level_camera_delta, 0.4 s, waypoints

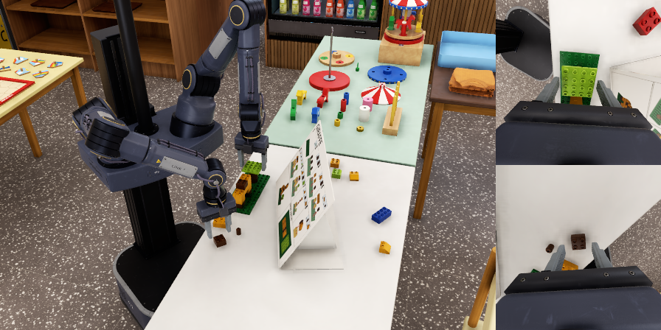R -140 1064 1141, 0 100 0, -91 0 -42, 52. L -31 1039 1451, 0 100 0, 94 0 -35, 73. Base. Camera 1118, -3 58 81, 100 5 0

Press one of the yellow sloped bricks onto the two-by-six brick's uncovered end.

R500500500 L545478529500495500482 B500500500
